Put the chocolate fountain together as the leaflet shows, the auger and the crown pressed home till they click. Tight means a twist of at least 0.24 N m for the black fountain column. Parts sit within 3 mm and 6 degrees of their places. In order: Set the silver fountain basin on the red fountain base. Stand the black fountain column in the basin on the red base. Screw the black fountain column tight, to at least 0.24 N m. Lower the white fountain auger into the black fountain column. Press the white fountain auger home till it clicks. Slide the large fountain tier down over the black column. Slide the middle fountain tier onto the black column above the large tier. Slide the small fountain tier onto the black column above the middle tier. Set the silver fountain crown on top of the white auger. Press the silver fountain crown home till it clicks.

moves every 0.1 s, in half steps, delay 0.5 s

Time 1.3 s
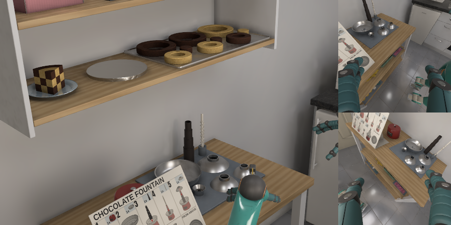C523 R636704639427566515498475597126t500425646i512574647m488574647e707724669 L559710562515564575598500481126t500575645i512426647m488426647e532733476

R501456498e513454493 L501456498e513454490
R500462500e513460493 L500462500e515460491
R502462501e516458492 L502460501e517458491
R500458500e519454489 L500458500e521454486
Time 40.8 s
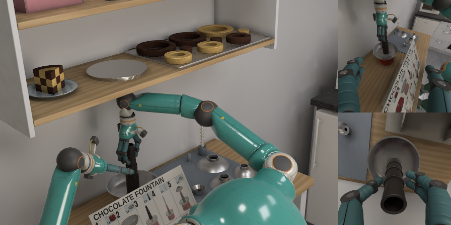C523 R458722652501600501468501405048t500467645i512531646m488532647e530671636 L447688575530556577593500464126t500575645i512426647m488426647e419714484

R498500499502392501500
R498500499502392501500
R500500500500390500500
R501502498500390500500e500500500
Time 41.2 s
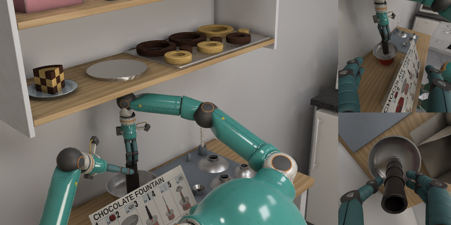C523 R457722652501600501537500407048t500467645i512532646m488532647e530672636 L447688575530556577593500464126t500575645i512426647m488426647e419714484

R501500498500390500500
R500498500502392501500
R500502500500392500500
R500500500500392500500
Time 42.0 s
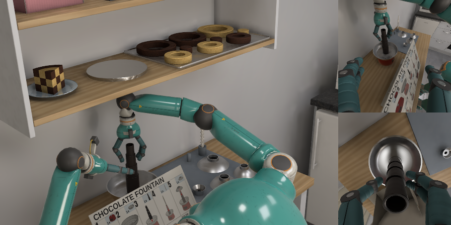C523 R457722652501600501591499540048t500467645i512532646m488532647e529674637 L447688575530556577593500464126t500575645i512426647m488426647e419713484

R500500500500390500500
R502500501500392500500
R500500500500392500500
R502500501500392500500
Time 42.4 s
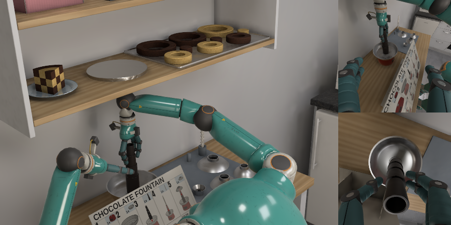C523 R458722652501600501525499597048t500467645i512532646m488532647e529676638 L447688575530556577593500464126t500575645i512426647m488426647e419714484

R502500501500392500500
R500500500500398500500
R500500500500434500500
R500500500500476500500
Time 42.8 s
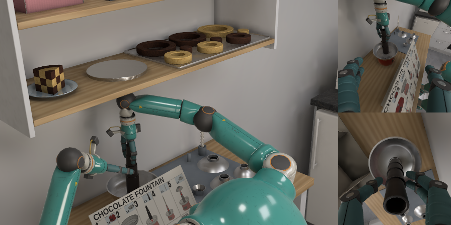C523 R458722652501600501456500590048t500467645i512532646m488532647e529677638 L447688575530556577593500464126t500575645i512426647m488426647e419713484

hold
hold
Rt500505500i500495500m500495500
hold
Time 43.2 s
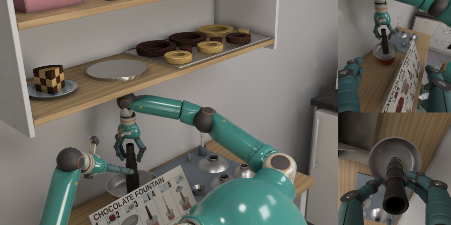C523 R458722652501600501406501533048t500467645i512532646m488532647e529678639 L447688575530556577593500464126t500575645i512426647m488426647e419713484

Rt500505500m500495500
Rt500505500i500495500m500495500
Rt500505500i500495500m500495500
Rt500505500m500495500
Rt500501500i500495500m500495500
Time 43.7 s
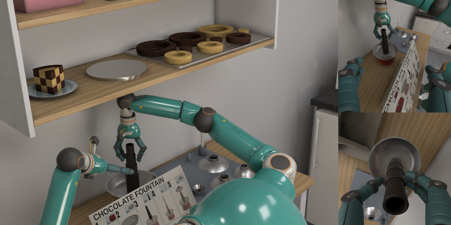C523 R458722652501600501405501532042t500470645i512529646m488529647e529678639 L447688575530556577593500464126t500575645i512426647m488426647e419713484

Rt500506498i500496499m500495499
Rt500520492i500486495m500485495
Rt500532485i500477491m500476490
R500500500500514500500t500534482i500474489m500473488
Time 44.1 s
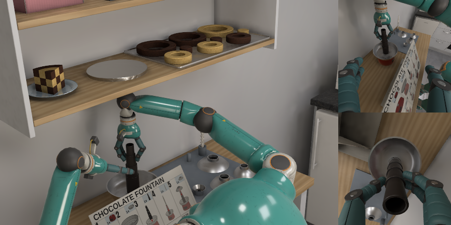C523 R458722652501600501405501532032t500475646i512523647m488523647e529678639 L447688575530556577593500464126t500575645i512426647m488426647e419713484

R500500500500538500500t500534483m500473489
R500500500500566500500
R500502500500590500500m500473489
R500502500500602500500
R500502500500606500500
R500504500498606499500e501490498
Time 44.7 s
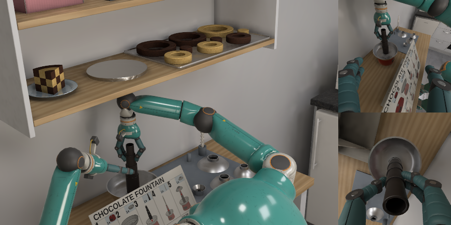C523 R458722652501600501408501539028t500477644i512522646m488522646e529678639 L447688575530556577593500464126t500575645i512426647m488426647e419714484

R500504500498608499500
R500504500500608500500
R500504500500606500500
R500506500498606499500
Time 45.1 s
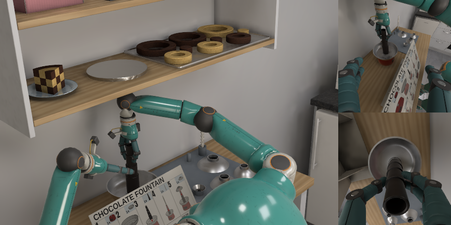C523 R458722652501600501460499592028t500477644i512522646m488522646e530678639 L447688575530556577593500464126t500575645i512426647m488426647e419713484

R500506500498606499500
R502506501498608499500
R503506499500606500500
R503506499500606500500
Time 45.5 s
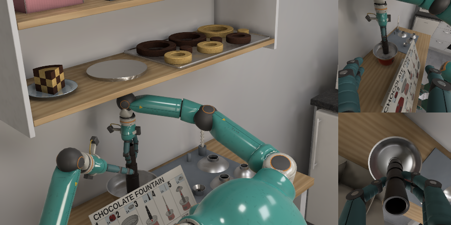C523 R457722652501600501528499596028t500478644i512522646m488522646e530676638 L447688575530556577593500464126t500575645i512426647m488426647e419714484

R501506498498606499500
R501506498498606499500
R501506498498606499500
R501506498500606500500
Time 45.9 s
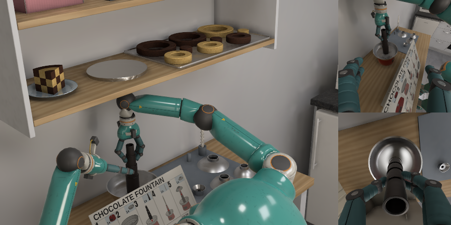C523 R457722652501600501588499548028t500477644i512522646m488522646e530675638 L447688575530556577593500464126t500575645i512426647m488426647e419714484

R502506496500606500500
R502506496500606500500
R502506496498606499500
R500506496498606499500
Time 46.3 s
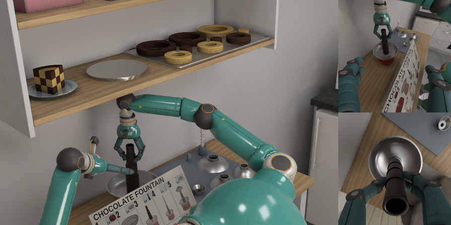C523 R457722652501600501593499462028t500477644i512522646m488522646e530674637 L447688575530556577593500464126t500575645i512426647m488426647e419714484

R500506496500606500500e502488494
R500506496500606500500
R500506496498606499500
R500506496498606499500
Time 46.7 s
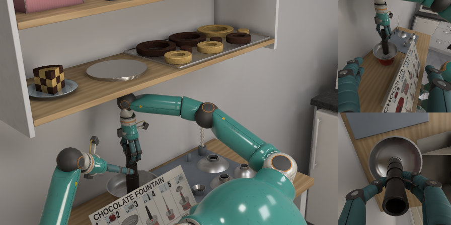C523 R458723653501600501539501408028t500477644i512521646m488522646e530673637 L447688575530556577593500464126t500575645i512426647m488426647e419714484

R497506497500606500500
R497506497500592500500
R497506497500570500500
R497506497498554499500
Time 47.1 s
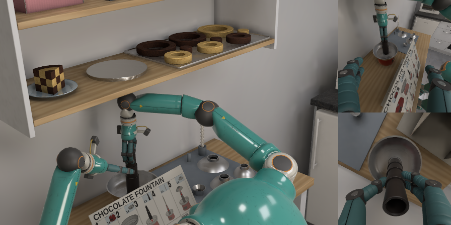C523 R458723652501600501463501407028t500477644i512521646m488522646e530671636 L447688575530556577593500464126t500575645i512426647m488426647e419714484

R496506498498546499500
R496506498500546500500
R497506501500548500500m500471488
R497506501500538500500
